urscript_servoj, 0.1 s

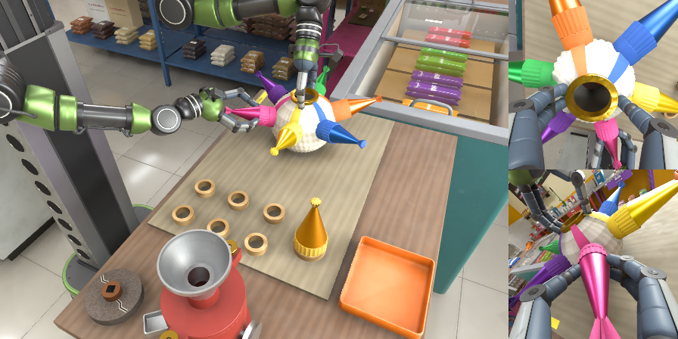R joints -45 -1 70 141 -30 -20, 480 184 119, 83 47 -31, 30 -83 -47, 33, tips 0 -23 143, 12 26 146, -12 28 146. L joints 11 21 82 40 -100 96, 595 253 166, 2 2 -100, 16 -99 -2, 68, tips 0 41 145, 12 -44 146, -12 -44 146. Torso joints 800. Base. Camera 858 -540 688, -34 64 -69, 90 44 -3
servoj([-0.7933, -0.0121, 1.2301, 2.4526, -0.5220, -0.3416]) # right
rq_move(189) # right
set_thumb([0.000, -0.023, 0.143]) # right
set_index([0.012, 0.026, 0.146]) # right
set_middle([-0.012, 0.028, 0.146]) # right
servoj([0.1965, 0.3668, 1.4353, 0.6950, -1.7516, 1.6758]) # left
rq_move(117) # left
set_thumb([0.000, 0.041, 0.145]) # left
set_index([0.012, -0.044, 0.146]) # left
set_middle([-0.012, -0.044, 0.146]) # left
set_torso([0.800])
set_base([0.000, 0.000, 0.0000])

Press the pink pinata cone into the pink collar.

servoj([-0.7940, -0.0106, 1.2343, 2.4487, -0.5151, -0.3340]) # right
rq_move(219) # right
set_thumb([0.000, 0.005, 0.131]) # right
set_index([0.012, 0.002, 0.137]) # right
set_middle([-0.012, 0.001, 0.138]) # right
servoj([0.2035, 0.3604, 1.4058, 0.7089, -1.7395, 1.6712]) # left
rq_move(148) # left
set_thumb([0.000, 0.038, 0.145]) # left
set_index([0.012, -0.038, 0.147]) # left
set_middle([-0.012, -0.037, 0.147]) # left
set_torso([0.799])
set_base([0.000, 0.000, 0.0005])
